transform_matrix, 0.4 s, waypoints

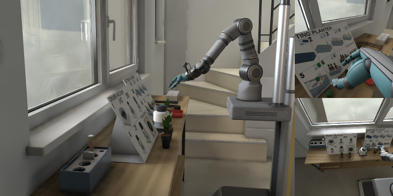R 503 73 221, 68 26 -68, 36 -93 0, 26, tips 13 13 104, 12 66 105, 5 37 62. Base. Camera 342 1897 487, 16 -97 -18, -99 -16 0
matrix: 0.637 0.359 0.682 0.503 0.247 -0.933 0.261 0.073 0.731 0.002 -0.683 0.221; gripper: 0.026; thumb: 0.013 0.013 0.104; index: 0.012 0.066 0.105; middle: 0.005 0.037 0.062
base: 0.000 0.000 0.000

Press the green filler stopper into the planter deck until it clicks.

matrix: 0.637 0.359 0.682 0.503 0.247 -0.933 0.260 0.073 0.730 0.003 -0.683 0.221; thumb: 0.013 0.012 0.104; index: 0.013 0.067 0.105; middle: 0.005 0.036 0.061
base: -0.003 -0.016 -0.001
